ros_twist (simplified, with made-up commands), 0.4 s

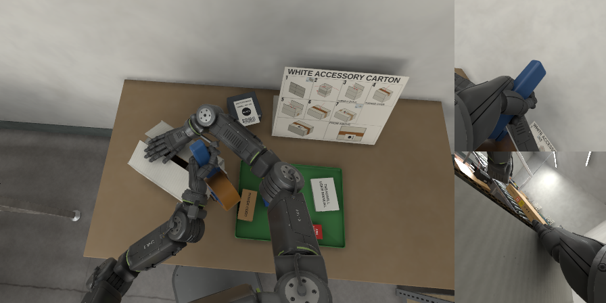R 550 -24 186, -1 37 -93, -16 92 37, 24, tips 46 88 61, 23 120 82, 4 128 86, -15 122 82, -34 103 71. L 428 -162 419, 33 -94 12, -94 -33 -2, 0, tips 27 -57 87, 17 -38 94, 4 -24 70, -7 -21 71, -18 -27 72. Base. Camera 211 -116 1066, 31 -9 -95, -30 -95 0

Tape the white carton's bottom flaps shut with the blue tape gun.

right_twist: {linear: {x: 0.008, y: -0.014, z: -0.049}, angular: {x: -0.20, y: -0.02, z: 0.00}}
right_gripper: {position: 0.025}
right_thumb: {thumb_x: -0.003, thumb_y: 0.000, thumb_z: 0.000}
right_index: {index_x: 0.000, index_y: 0.000, index_z: 0.000}
right_middle: {middle_x: 0.000, middle_y: 0.000, middle_z: 0.000}
right_ring: {ring_x: 0.000, ring_y: 0.000, ring_z: 0.000}
right_little: {little_x: 0.000, little_y: 0.000, little_z: 0.000}
left_twist: {linear: {x: 0.005, y: 0.019, z: -0.073}, angular: {x: 0.04, y: -0.07, z: 0.15}}
left_gripper: {position: 0.000}
left_thumb: {thumb_x: 0.000, thumb_y: 0.000, thumb_z: 0.000}
left_index: {index_x: 0.000, index_y: 0.000, index_z: 0.000}
left_middle: {middle_x: 0.000, middle_y: 0.000, middle_z: 0.000}
left_ring: {ring_x: 0.000, ring_y: 0.000, ring_z: 0.000}
left_little: {little_x: 0.000, little_y: 0.000, little_z: 0.000}
cmd_vel: {linear: {x: 0.000, y: 0.000}, angular: {z: 0.000}}
